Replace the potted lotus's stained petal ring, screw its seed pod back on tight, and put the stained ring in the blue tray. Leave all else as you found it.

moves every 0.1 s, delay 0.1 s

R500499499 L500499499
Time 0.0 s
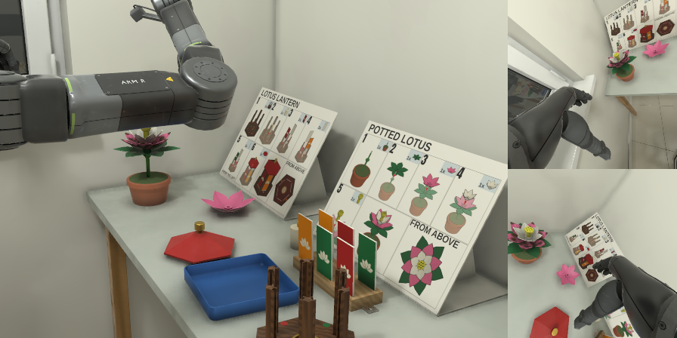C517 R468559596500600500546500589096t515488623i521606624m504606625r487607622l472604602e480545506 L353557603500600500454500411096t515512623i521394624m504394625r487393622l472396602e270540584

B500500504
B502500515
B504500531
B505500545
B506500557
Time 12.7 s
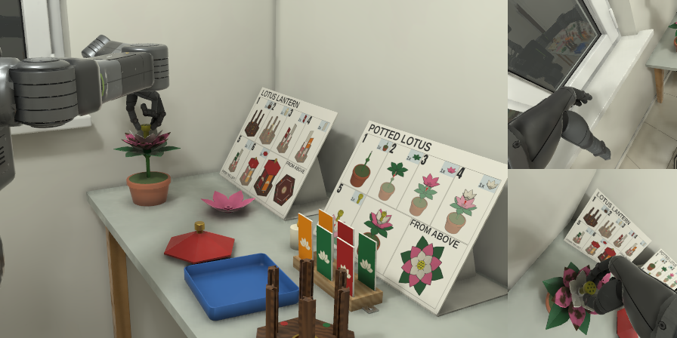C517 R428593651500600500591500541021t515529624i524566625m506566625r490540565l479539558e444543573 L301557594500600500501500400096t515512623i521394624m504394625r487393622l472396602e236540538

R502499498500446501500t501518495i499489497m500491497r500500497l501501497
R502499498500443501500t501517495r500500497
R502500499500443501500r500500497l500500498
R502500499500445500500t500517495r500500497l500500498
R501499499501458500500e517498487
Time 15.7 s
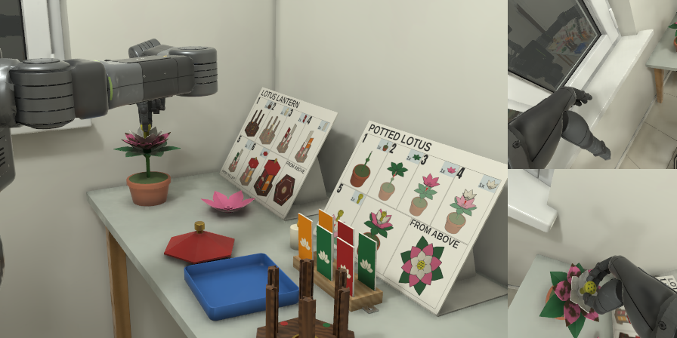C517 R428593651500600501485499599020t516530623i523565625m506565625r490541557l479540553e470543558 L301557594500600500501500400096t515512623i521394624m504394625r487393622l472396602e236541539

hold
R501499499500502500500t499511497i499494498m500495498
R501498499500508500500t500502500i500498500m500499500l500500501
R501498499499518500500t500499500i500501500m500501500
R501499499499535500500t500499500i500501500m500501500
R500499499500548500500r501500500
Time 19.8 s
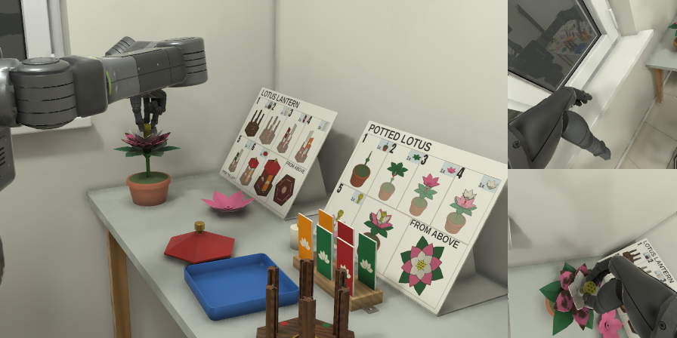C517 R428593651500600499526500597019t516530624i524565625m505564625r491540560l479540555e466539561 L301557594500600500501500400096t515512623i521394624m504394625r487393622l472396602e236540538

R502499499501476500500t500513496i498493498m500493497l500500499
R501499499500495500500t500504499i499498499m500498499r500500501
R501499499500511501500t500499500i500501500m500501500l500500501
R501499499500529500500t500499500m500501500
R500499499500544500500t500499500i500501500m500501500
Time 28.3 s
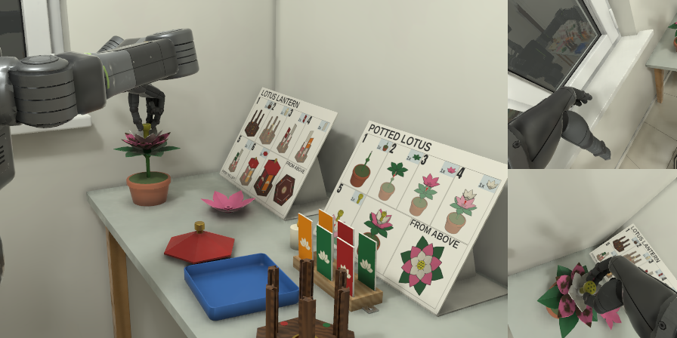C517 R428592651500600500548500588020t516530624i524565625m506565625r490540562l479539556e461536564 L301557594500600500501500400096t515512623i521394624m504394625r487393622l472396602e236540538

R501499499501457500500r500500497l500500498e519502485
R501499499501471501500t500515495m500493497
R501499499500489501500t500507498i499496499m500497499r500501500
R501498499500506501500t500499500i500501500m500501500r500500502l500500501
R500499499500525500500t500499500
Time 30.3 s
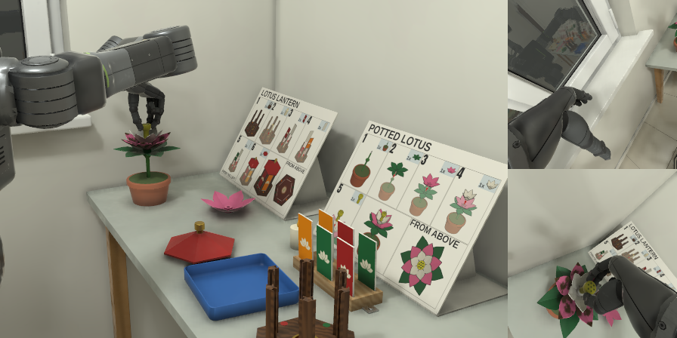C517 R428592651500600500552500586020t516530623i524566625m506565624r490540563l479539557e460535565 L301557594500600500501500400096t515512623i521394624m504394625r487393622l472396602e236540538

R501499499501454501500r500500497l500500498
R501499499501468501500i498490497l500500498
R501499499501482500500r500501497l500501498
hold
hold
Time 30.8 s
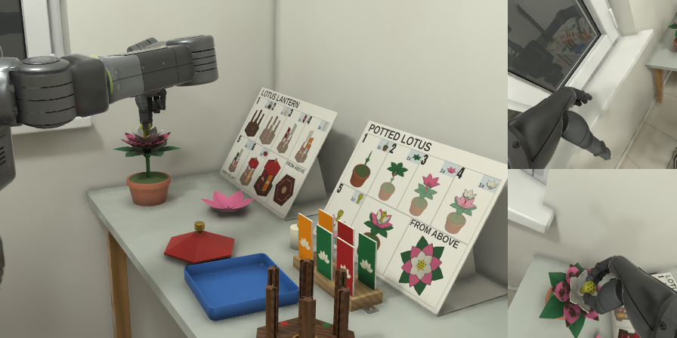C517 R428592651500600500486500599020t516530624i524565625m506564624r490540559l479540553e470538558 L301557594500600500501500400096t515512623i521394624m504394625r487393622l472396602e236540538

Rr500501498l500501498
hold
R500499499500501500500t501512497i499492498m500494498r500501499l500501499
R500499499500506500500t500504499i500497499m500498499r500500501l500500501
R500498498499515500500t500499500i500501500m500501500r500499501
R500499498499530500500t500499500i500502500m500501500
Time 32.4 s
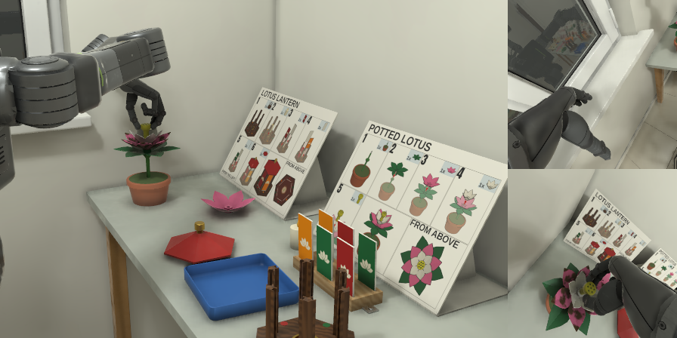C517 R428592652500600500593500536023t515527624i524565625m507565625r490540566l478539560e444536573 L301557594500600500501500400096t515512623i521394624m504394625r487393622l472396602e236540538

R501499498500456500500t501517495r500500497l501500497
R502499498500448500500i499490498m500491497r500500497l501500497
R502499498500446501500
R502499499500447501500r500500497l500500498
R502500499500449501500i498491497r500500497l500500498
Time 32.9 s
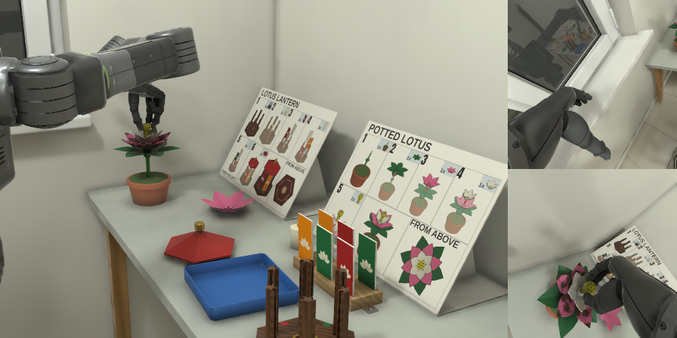C517 R428592651500600500545500589020t516530623i524565625m506565625r490540561l479539555e462535564 L301557594500600500501500400096t515512623i521394624m504394625r487393622l472396602e236540538

R501499499501458500500e518503486
R501499499501473500500t500514496i498492497m500493497r500500498l500500498
R501499499500491501500t500506499i500497499m500497499r500501500l500501500
R501499499500507501500t500499500i501500500m500501500r500500501l500500501
R501499498500525500500t500499500i500501500m500501500
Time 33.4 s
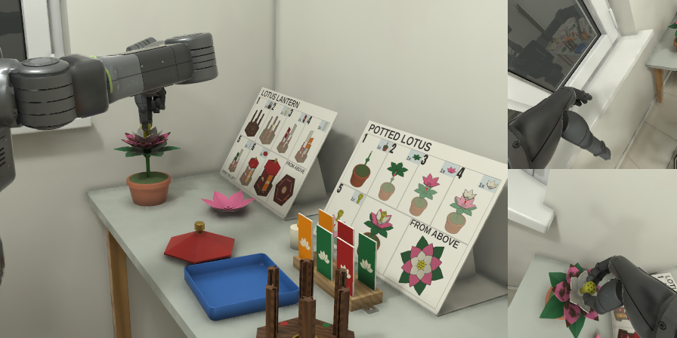C517 R428592651500600500489500599020t516530624i524565625m506565625r491540558l479540553e470537558 L301557594500600500501500400096t515512623i521394624m504394625r487393622l472396602e236541539

R500499498500541500500t500498500i500502500m500502500
R499498499500550500500t500499500
R498498500500553500500
R498498500500553499500
R499499500500553499500t499499500i499499500r500500505l500500504
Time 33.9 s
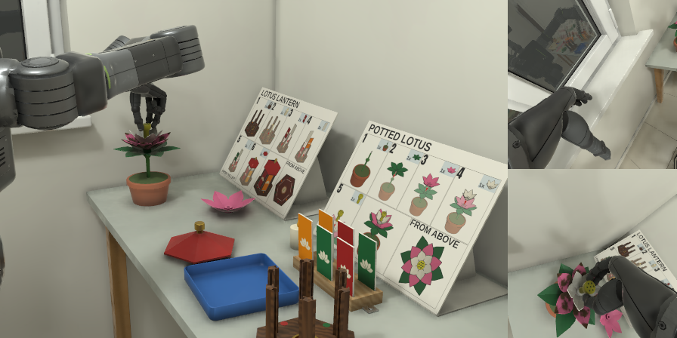C517 R428592651499600500555501584025t516527624i525568625m506567625r491540559l479539554e460534565 L301557594500600500501500400096t515512623i521394624m504394625r487393622l472396602e236540539

R499499499500544499500t499499500i499496500m500496500r499500507l500500506
R499499499500530500500i499496500l500500505
R500499499500510500500t500499500i500496500m500496500
R500499498500494500500t500505499i499499499m500499499r500501500
R501499498500475500500t501512497i499495498m500495497r500500497l501500497
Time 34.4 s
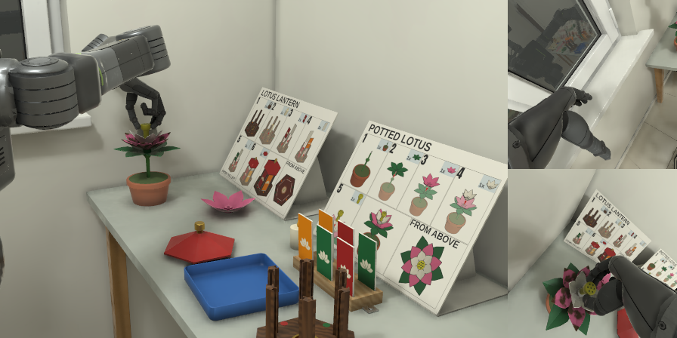C517 R428592652500600500593500536024t515526624i524565625m506565625r490540566l478539560e444535573 L301557594500600500501500400096t515512623i521394624m504394625r487393622l472396602e236540539

R501500498499459500500t502519495i498492497m500492496
R501500498500449500500t501514496i499492498m500493497r500500497
R502500498500447501500t501516496i499491498m500493498r500500497l501500497
R502500498500447501500t500515496
R502500499500448500500m500492497r500500497
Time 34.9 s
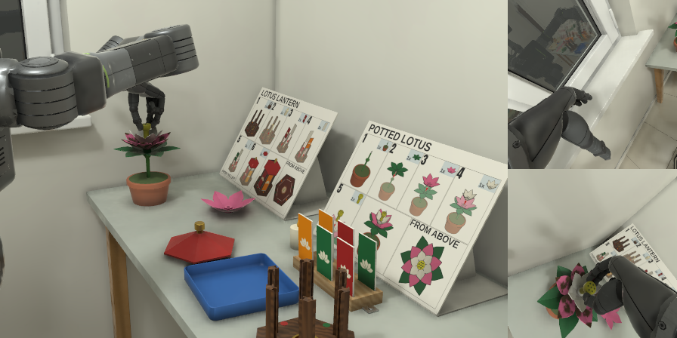C517 R428592651500600500549500587020t516530623i524565625m506565624r490540562l479539556e461534564 L301557594500600500501500400096t515512623i521394624m504394625r487393622l472396602e236540538

R501500499501457500500r500501497l500500498
R501499499501469501500t500514496r500500498
R501499499500488501500t500507498i499496499m500496499
R501499499500504501500t501500500i500501500m499500500r500500502l500500501e498494502
R500499499500522500500t500499500m500501500r500500502e493495505
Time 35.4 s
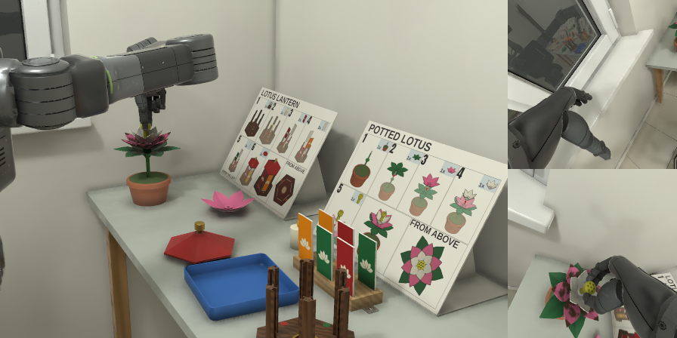C517 R428592651500600500488500599020t516530624i524565625m507565625r490540559l479539553e470537558 L301557594500600500501500400096t515512623i521394624m504394625r487393622l472396602e236540539

R500499499500538500500t500499500i500502500m500502500
R499499499500549500500
R499498500500553500500
R499498500500554499500
R499498500500554499500
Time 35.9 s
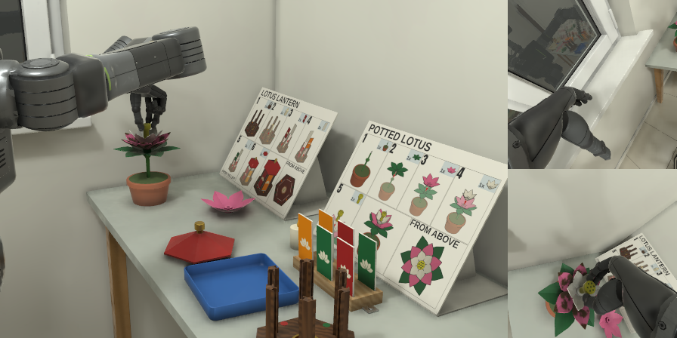C517 R428592651499600500550501586025t516528624i524568625m506567625r490540561l478539555e461535564 L302557594500600500501500400096t515512623i521394624m504394625r487393622l472396602e236541539

R499498499500547499500t499499500i500495500m500496500r500500505l500500505
R499499499500533499500
Ri500495500m500496500
R500499498500498500500t500506499i499498499m500498499l501500501
R501499498500479500500t501514497i499495498m500495498r500501498l501500498
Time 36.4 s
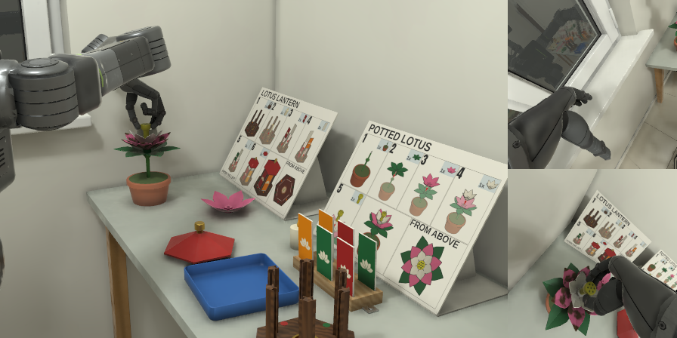C517 R428592652500600500593500536024t515526624i524565626m506565625r490540565l478539559e444535573 L301557594500600500501500400096t515512623i521394624m504394625r487393622l472396602e236541539

R501499498499461500500t502519495i498492497m499492496r500500497
R502499498499450500500t501517495l501500497
R502500498500447501500t501518495i498490497m500491497r500500497l501500497
R502500498500447501500t500517495m500491497r500500497
R502500498500448501500r500500497l500500498
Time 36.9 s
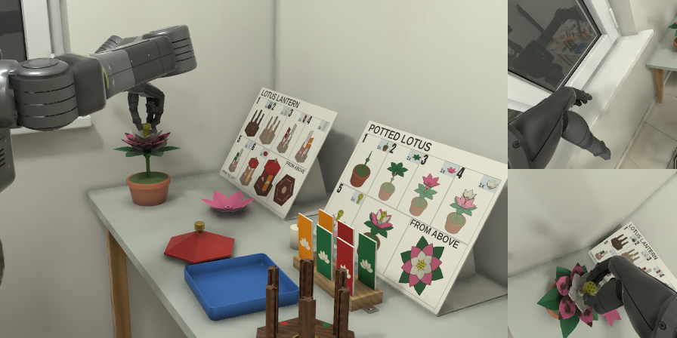C517 R428592651500600499552500585020t516530624i523565625m506565625r490540562l479539556e460535565 L301557594500600500501500400096t515512623i521394624m504394625r487393622l472396602e236541539

R502500499501454501500i499489497r500500497l500500498e521503485
R502499499501467501500
R502499499501483500500t500509497i499494498m500495498r500500499
R501499499500501500500t500501500i499500500m500499500r500500501l500500501
R501499499500518500500t500499500i499501500m500501500
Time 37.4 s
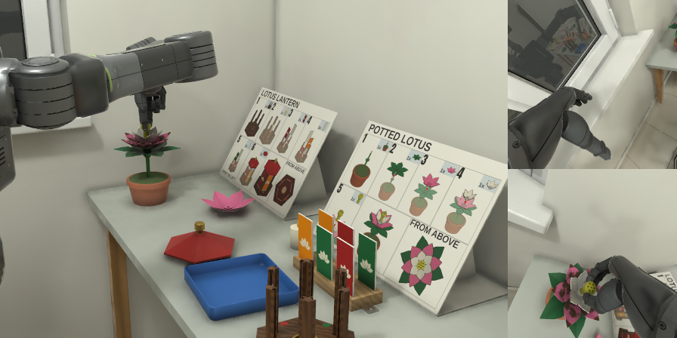C517 R428592651500600500488500599020t516530624i524565625m506565625r491540559l479539553e470536558 L301557594500600500501500400096t515512623i521394624m504394625r487393622l472396602e236540538

R500499498500535500500t500499500i500502500m500502500e487497509
R500499499500547500500t500499500
R499499499500552500500
R499498500500554499500
R499498500500554499500
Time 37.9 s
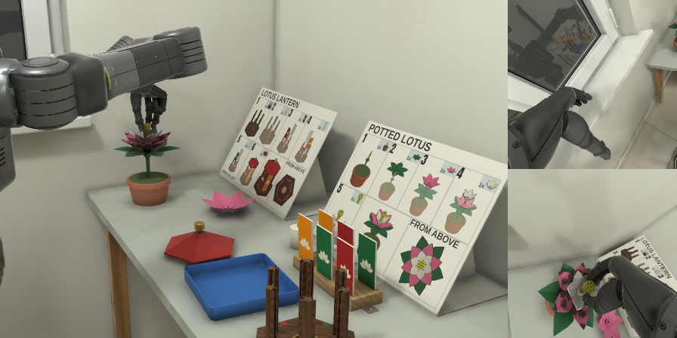C517 R428592651499600500547501588025t516528624i524568625m506567625r491540560l479539554e462534564 L301557594500600500501500400096t515512623i521394624m504394625r487393622l472396602e236540539

R498499500500549499500t499500500i500496500m500496500r499501506l500500505
R499499499500536500500
R499499499500521500500i500496500m500496500
R500499498500509500500t501506499i499498499m500498499r500500501
Rt502514496i499496498m500495497r500500497l500500498
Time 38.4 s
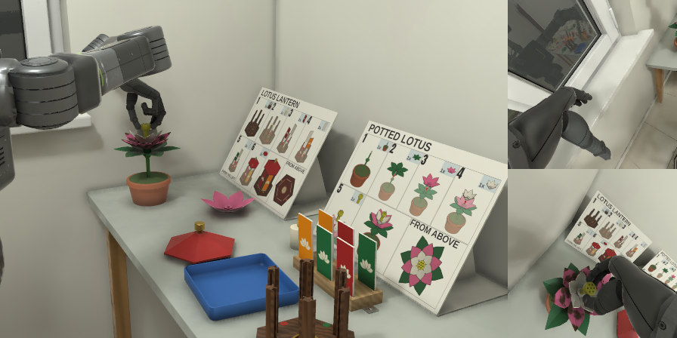C517 R428592652500600500593500536023t515527624i524565626m506565626r490540565l478539559e443535573 L301557594500600500501500400096t515512623i521394624m504394625r487393622l472396602e236540539

Rt502520494i499492497m500492496l501500497
Rt501513496i499494498m500494497r500500497
Rt500510498m500494498r500500497l501501498
R501498498500495500500l501501498
R501498498500487500500r500500497l500500498
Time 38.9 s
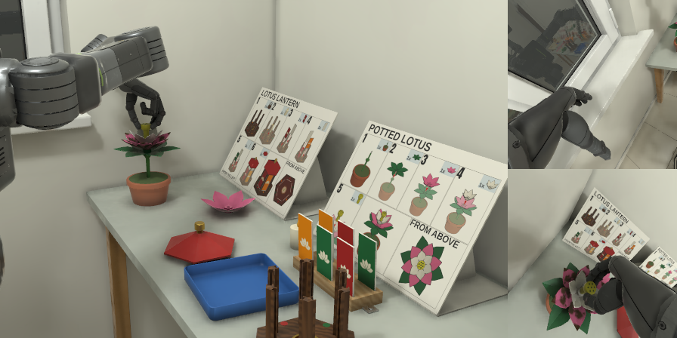C517 R427592651500600500594500534020t515530624i524565625m506565625r490540562l479540556e443536573 L301557594500600500501500400096t515512623i521394624m504394625r487393622l472396602e236540538

R501499498500472500500t500511497r500501497l500500498
R501499498500458500500l500500498
R502499498500449500500t500512497r500501497l500501498
R502500498500447501500t500514496i499492498m500493497r500501498l500501498
R502500498500446501500t500515495i499491498m500492497l500501498
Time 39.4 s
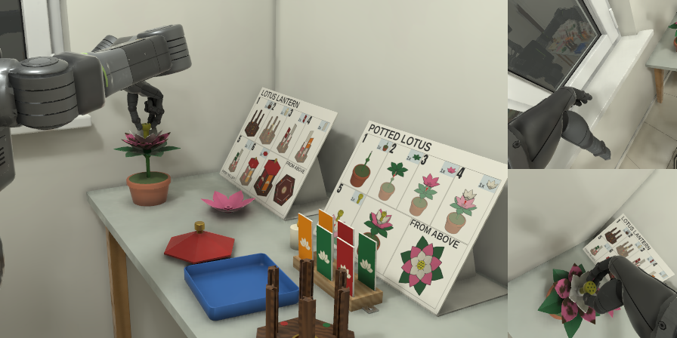C517 R428592651500600500563500577021t515530624i524565625m506565625r490541558l478541553e457534567 L301557594500600500501500400096t515512623i521394624m504394625r487393622l472396602e236540538

R502500499500448500500t500516495m500491497r500501499e528505480
R502499499500457500500r500501499
R501499499501472501500t500514496m499492497
R501499499501490501500t500506499i499496499m500496499
R501499499500506500500t500499500i500501500m500501500r500499501
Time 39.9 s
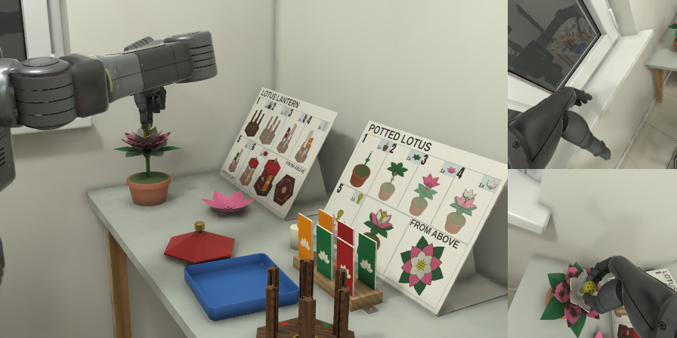C517 R428592651500600500490500600020t515530624i524565625m506565625r490542556l478541551e469537558 L301557594500600500501500400096t515512623i521394624m504394625r487393622l472396602e236540539

R501499499499524500500
R500499499499540500500t500499500i500502500m500502500
R499499499500550500500t500499500
R498498499501554499500
R499498500501555499500
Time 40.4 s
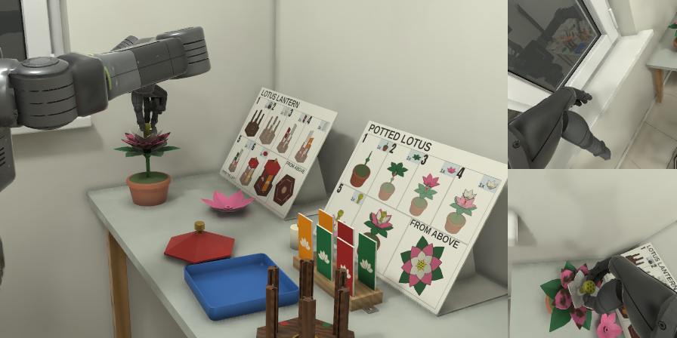C517 R428592651499600499536501593025t515528624i524568625m506567625r490541557l478541551e464534562 L301557594500600500501500400096t515512623i521394624m504394625r487393622l472396602e236540539

R499498500500555499500m500499500r500500502l500499502
R499499499500546500500t500499500i500495500m500495500r500499509l501498509
R498499499500532500500l501498508
R500499499499513500500i500495500
R500499498499496499500t501507499i499498499m500497498r500500501l500500501
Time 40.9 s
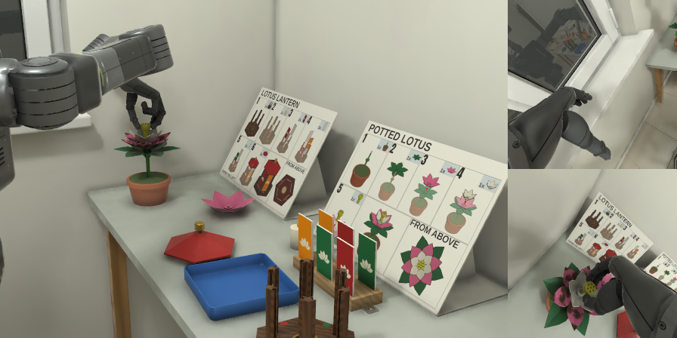C517 R428592651500600501593500536024t515527624i524565626m506565626r490540564l479539558e444535573 L301557594500600500501500400096t515512623i521394624m504394625r487393622l472396602e236540539

R501500498500477500500t501515497i498495498m500493497r500500497l500500498
R501500498500459500500t502520494i498492497m499491496
R501499498500449500500t501518494r500500497l501500497
R502500498500445500500t500518494i499489497m500490496r500500497
R502500498500445501500m500490496l501501498
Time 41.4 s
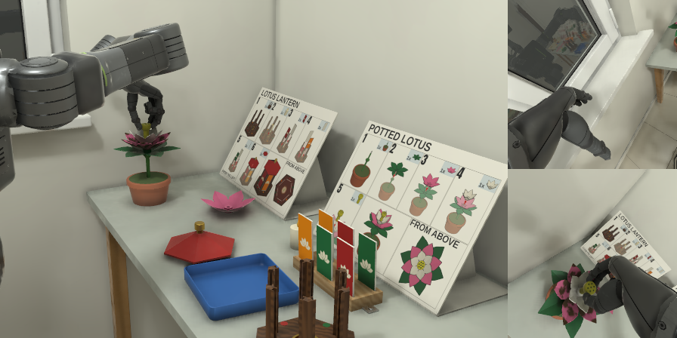C517 R428592651501600500567500574020t516530624i524565625m506564625r491540563l479539557e456534567 L301557594500600500501500400096t515512623i521394624m504394625r487393622l472396602e236540538

R502500499500446501500r500500497l500500498
R501499499500454501500e520503486
R501498499501468500500r499500497l500500498
R501496499501482500500
R501495499
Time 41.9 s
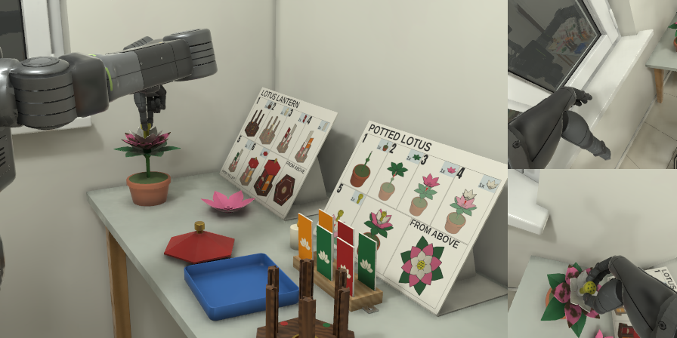C517 R428592651500600500491500600020t515530624i524565625m506564625r490540559l479539554e469535558 L301557594500600500501500400096t515512623i521394624m504394625r487393622l472396602e236540538

Ri498490497r500501499l500501498
R501497499
hold
Rr500501499l500501499
hold
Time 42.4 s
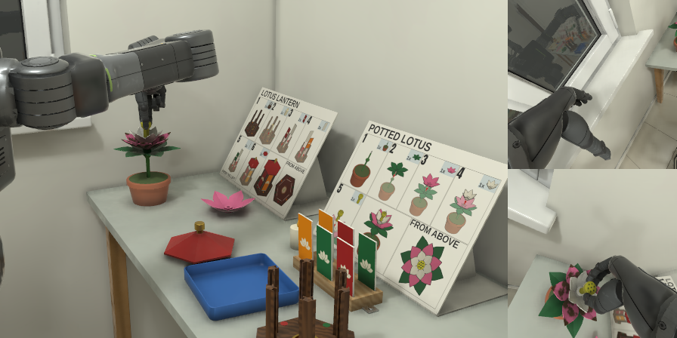C517 R428591651500600500485500599020t515530624i524565625m506564625r490541557l478541551e470536558 L301557594500600500501500400096t515512623i521394624m504394625r487393622l472396602e236540539

hold
R500492499r500502499
R501485498
R502473496500502500500
R504466490499504500500
R510469475500508500500
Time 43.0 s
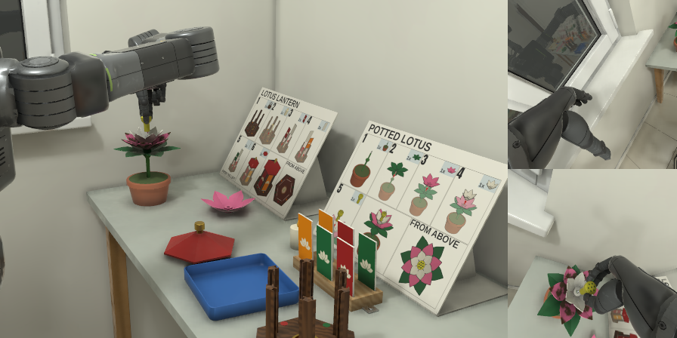C517 R429586651500600500486500599019t515530624i524564625m506564625r490543556l478542551e470533557 L301557594500600500501500400096t515512623i521394624m504394625r487393622l472396602e236540539

R518481460500511500500
R524498451500512500500
R524510449499513501500
R523523452499513500500
R521530456499513500500
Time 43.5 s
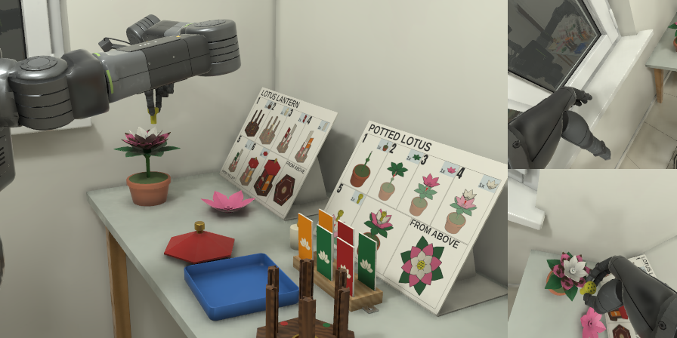C517 R437579632500600501505499600019t515530624i524564625m506564625r490543556l478542551e483531543 L301557594500600500501500400096t515512623i521394624m504394625r487393622l472396602e236540538

R518538460499513500500
R516542465499513500500e513514478
R513547470499513500500e509512484
R511549475500512500500
R508553480500512500500
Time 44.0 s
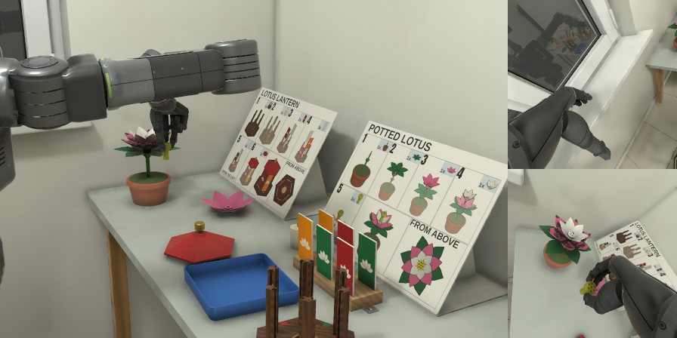C517 R447598613500600500527500596019t515530624i524564625m506564625r490543556l478542551e491538529 L302557594500600500501500400096t515512623i521394624m504394625r487393622l472396602e236540539

R507554485500513500500
R504553490499513500500t500518494m500491497
R502551494499511499500
R500543497500507499500
R500532498e493509512
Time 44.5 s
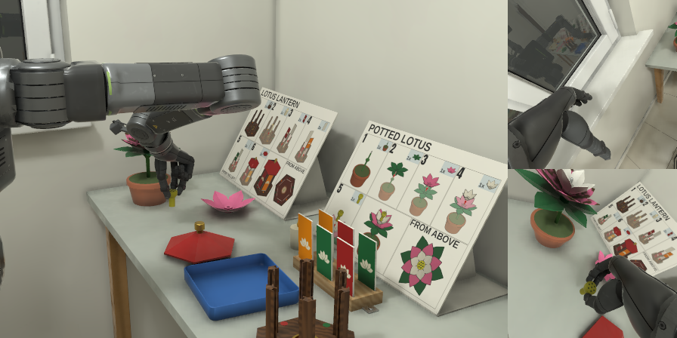C517 R450626606500600499548501588019t514530624i524564625m506564625r490543556l478542551e490546533 L302557594500600500501500400096t515512623i521394624m504394625r487393622l472396602e236540539

R500519499500501500500
R500509500
R500503499
R500500499501500500500
hold
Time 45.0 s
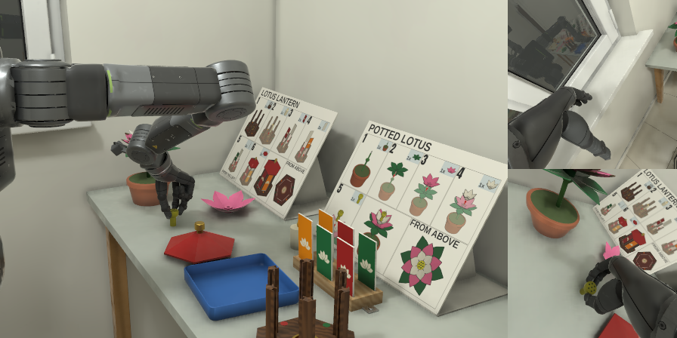C517 R450636606500600499550500587019t513530624i524564625m506564625r490543556l478542551e488549536 L302557594500600500501500400096t515512623i521394624m504394625r487393622l472396602e236540539

Rt503518495
hold
hold
hold
R499499500
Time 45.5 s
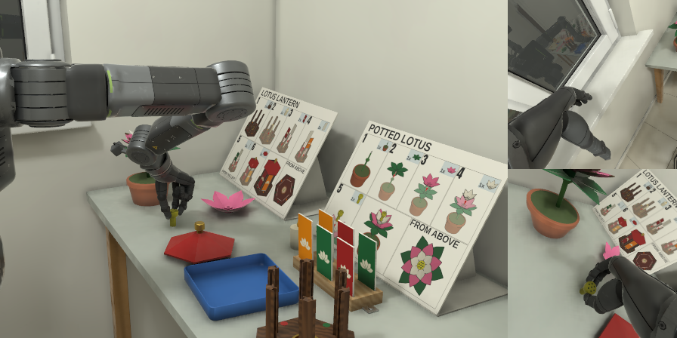C517 R450636606500600500550500587019t514530624i524564625m506564625r490543556l478542551e488550536 L301557594500600500501500400096t515512623i521394624m504394625r487393622l472396602e236540539

hold
R499499500
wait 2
R500498500t501509498i499495499m500495499
Rt499500500i500499500m500499500
Rt500499500i500501500m500501500
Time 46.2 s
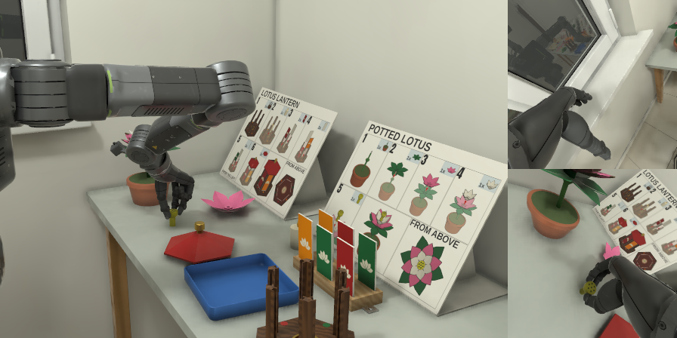C517 R450636606500600500550500587020t514529624i524565625m506564626r490543556l478542551e488550536 L301557594500600500501500400096t515512623i521394624m504394625r487393622l472396602e236540539

Rt500499500i500502500m500502500
Rt500499500i500503500m500503500
Rt500498500i500503500m500503500
Rt501494500i500506500m500506500r500498504l500499503
Ri500504500
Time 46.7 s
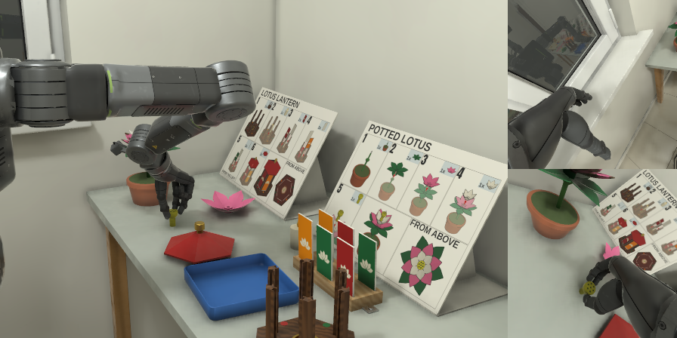C517 R450636606500600500550500587027t514526624i524568625m506568626r490543556l478541551e488550536 L301557594500600500501500400096t515512623i521394624m504394625r487393622l472396602e236540539

Rr500498507l501498506
Rt501500500i500499500m500500499r500500504
R499492499t500495500i500505500m500504499r500500504l500500503
R499483499t500489500i500511500m500510500l500500502
R499469500500502500500t500484500i500516500m500515500r500500502l500500502
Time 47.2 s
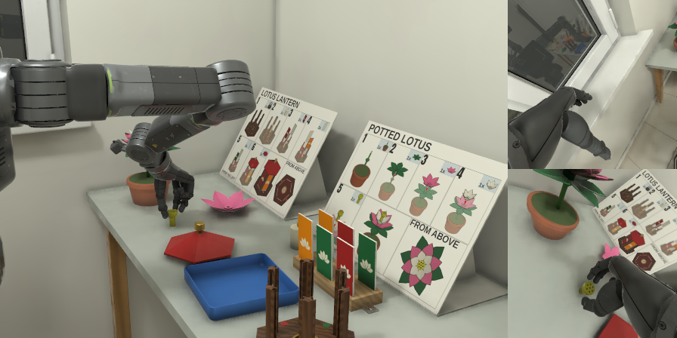C517 R449634606500600500550500587039t515520624i524574626m506574625r490541563l478540557e488549536 L302557594500600500501500400096t515512623i521394624m504394625r487393622l472396602e236540539

R500457501500504500500t500483500i500517500m500517500
R497448506500506500500t500488500r500499501
R495446511500508500500r500499501
R491448518499510500500
R488451524499510500500e485480525
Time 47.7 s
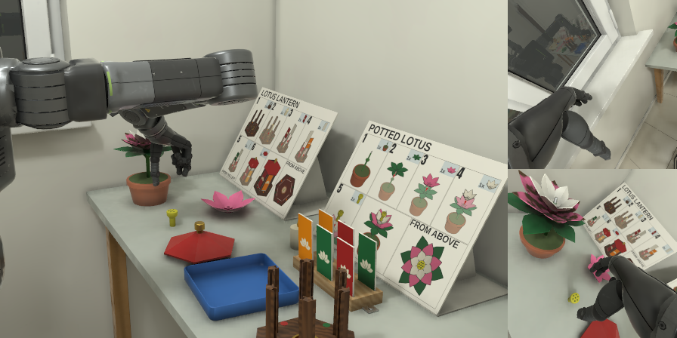C517 R448611609500600501558500581077t515501625i524593626m506593625r490540565l478539559e489543534 L302557594500600500501500400096t515512623i521394624m504394625r487393622l472396602e236540539

R484455530500510500500r500500501
R483459535500510500500
R481464539500510500500
R479469542500510499500
R478474545500510499500
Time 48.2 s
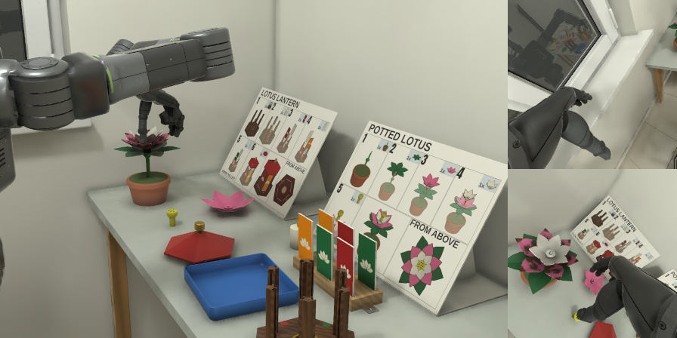C517 R440591627499600500572500569078t515500625i524593626m506593625r490540566l478539559e478534549 L301557594500600500501500400096t515512623i521394624m504394625r487393622l472396602e236541539

R477479547500509500500
R477488546501509500500
R479498543501509500500
R486508531501507499500
R494515515
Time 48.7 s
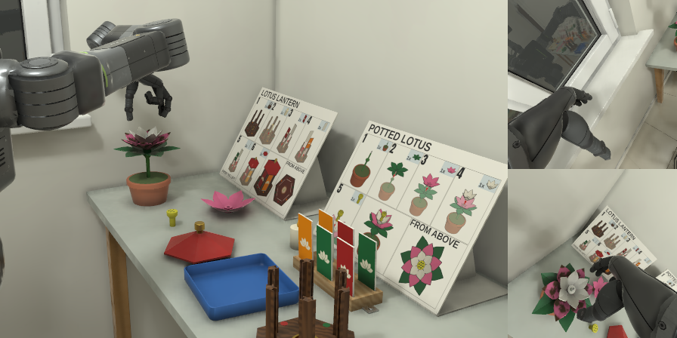C517 R429584650499600499583501557078t515500625i524593626m506593625r490540566l478539559e454531568 L301557594500600500501500400096t515512623i521394624m504394625r487393622l472396602e236541539

R500513503
R502506499501501500500
hold
hold
hold
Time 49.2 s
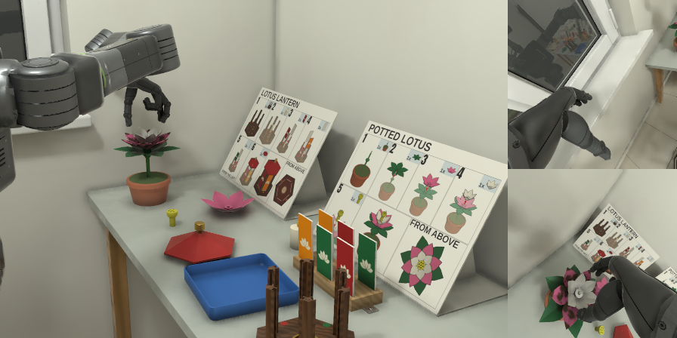C517 R428589652500600500584500554078t515500625i524593626m506593625r490540566l478539559e449534571 L301557594500600500501500400096t515512623i521394624m504394625r487393622l472396602e236541539

hold
Rt500498500i498503500m500491499
Rt500494500i495507500m499473489
Rt500490499i493510499m499455467
Rt500490498i493509498m500462454
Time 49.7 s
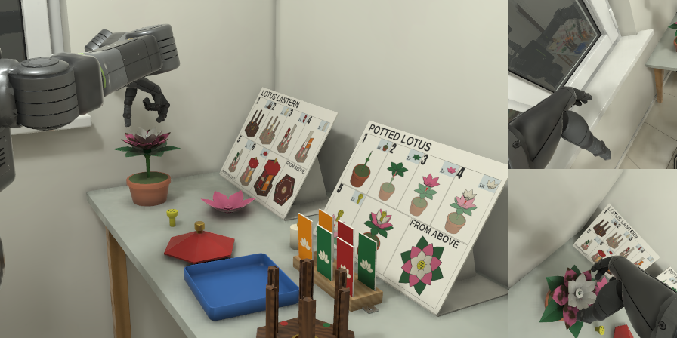C517 R428589652500600500584500554075t515496625i521599626m505573619r490540566l478539559e449534571 L301557594500600500501500400096t515512623i521394624m504394625r487393622l472396602e236541539

Rm501480463
hold
Rm501499494
hold
Rt500506502i500498501
R501505498500499500500t500511502i500493502
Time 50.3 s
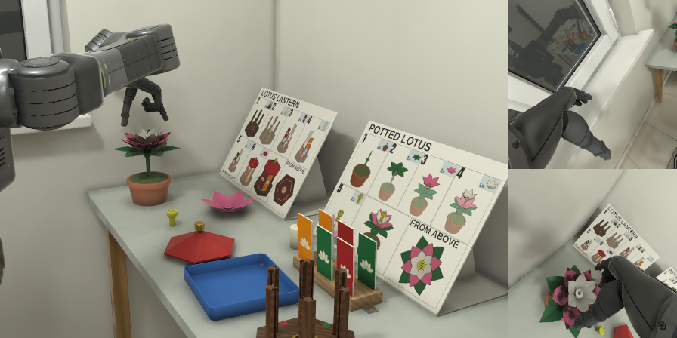C517 R428589652500600500584500554072t515488623i515606624m506543575r490540566l478539559e449534571 L301557594500600500501500400096t515512623i521394624m504394625r487393622l472396602e236541539

R501513498i500489502
R501520498i500493501
R500521499t500505500i500494500
R500517499t500509500i500492500
R501511499t500511500i500489500
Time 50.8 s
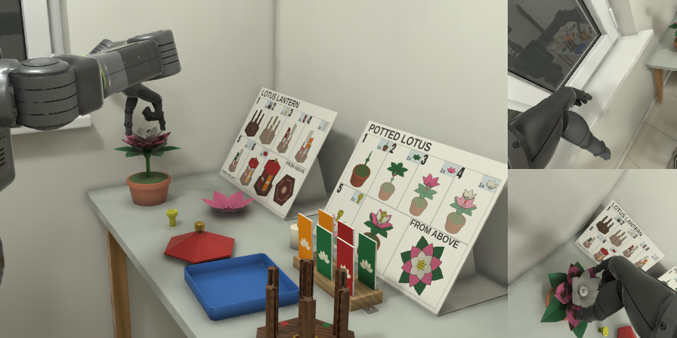C517 R428596652500600499583500555054t515500625i515595626m506543574r490540566l478539559e449538571 L301557594500600500501500400096t515512623i521394624m504394625r487393622l472396602e236541539

R501505499t500510500i500489500
Rt500502500i500498500r500500499
Rt500507500i500495500m500500498r500500498l501500499
Rt501512499i501490499m500500497r500500497l501500497
Rt501513499i501488499m500500497r500500497
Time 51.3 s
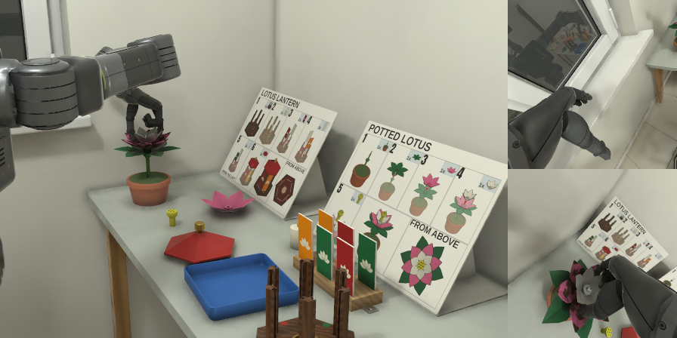C517 R428599652500600500583500555039t515510625i515584626m506543574r490540565l479539559e449539571 L301557594500600500501500400096t515512623i521394624m504394625r487393622l472396602e236541539

Rt501515498i501486498m500500497r500500497
Rm500500497r500500497l500500498
Rt500511499i500490499m500500497r500500497l500500498
Rt501508500i500493500m500500497r500500497l500501498
Rt501505500i500496500m500500497r500500497l500501498
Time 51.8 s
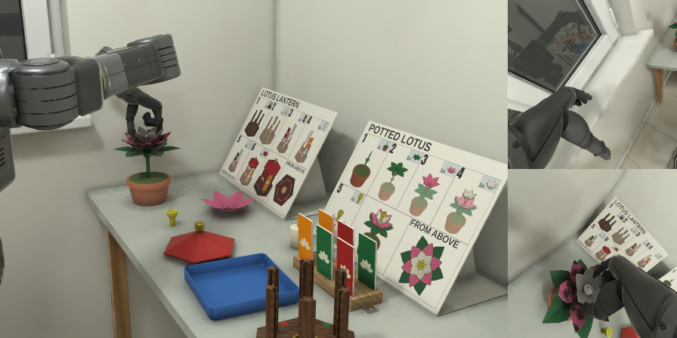C517 R428599652500600500583500555034t515513624i515581625m506543569r491540561l479540555e449539571 L301557594500600500501500400096t515512623i521394624m504394625r487393622l472396602e236541539

Rt500504500i500497500m500500497r499501498
Rt500503500i500498500m500501499r499502500
Rt500502500m500500501r500501502l500500501
R501500499t500504500i500497500m500500503l500500502
Rt500506500i500494500
